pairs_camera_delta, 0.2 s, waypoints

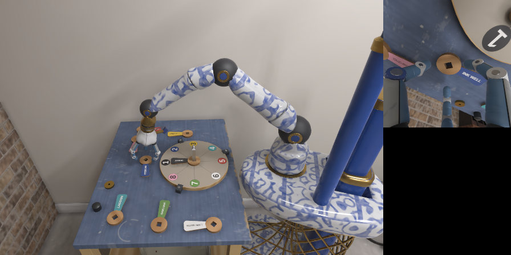R -212 123 1118, -18 79 59, 7 61 -79, 72, tips 0 -43 146, 38 22 146, -39 22 147. Base. Camera 784, -2 -82 -58

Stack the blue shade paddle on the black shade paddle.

position x=-1 y=+12 z=+11 rotation rx=-1.7 ry=+6.5 rz=-8.3 grip=+1 thumb thumb_x=+0 thumb_y=+0 thumb_z=+0 index index_x=+0 index_y=+0 index_z=+0 | base forward=+0 left=+0 turn_left=+0.0
